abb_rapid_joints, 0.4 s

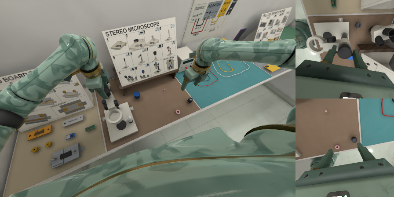R joints 95 71 -103 119 110 -93 68, 399 -338 177, 0 0 -100, 13 -99 0, 77. L joints 71 25 -63 105 124 -141 -152, 451 97 224, 1 0 -100, 99 -13 1, 51. Torso joints 335. Base. Camera 133 -19 604, 50 -15 -85, -28 -96 0
T_ROB_R: MoveAbsJ [95.3,71.1,-103.2,118.6,109.9,-92.6,68.4], vmax, fine, tool0;
T_ROB_R: g_MoveTo 76.8;
T_ROB_L: MoveAbsJ [70.9,24.6,-63.1,104.9,124.1,-141.1,-151.6], vmax, fine, tool0;
T_ROB_L: g_MoveTo 51.3;
Set_torso [335.3];
Set_base [0.0,0.0,0.0];

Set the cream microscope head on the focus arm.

T_ROB_L: MoveAbsJ [75.4,25.2,-64.8,105.0,128.1,-140.6,-148.3], vmax, fine, tool0;
